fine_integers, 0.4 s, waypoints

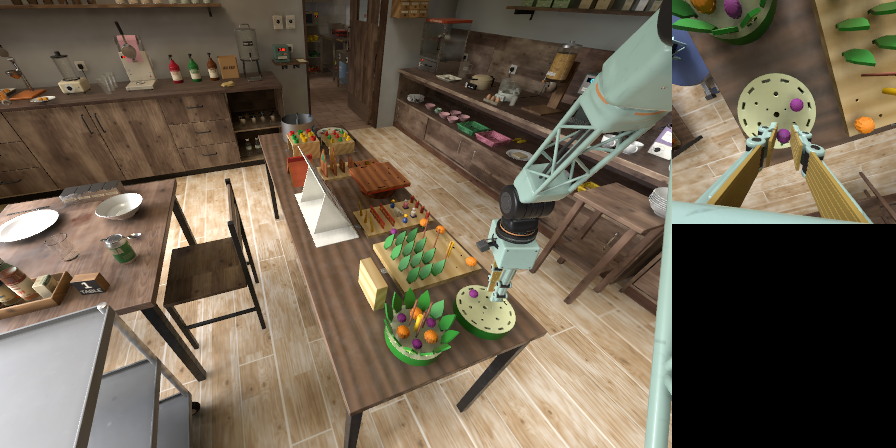R 763 168 79, 6 -14 -99, 90 45 -1, 26. Base. Camera 48 261 788, 62 45 -64, 59 -80 0
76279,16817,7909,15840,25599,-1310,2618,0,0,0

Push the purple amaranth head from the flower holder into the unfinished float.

76507,15604,8506,16718,28041,456,2375,-9,19,-2
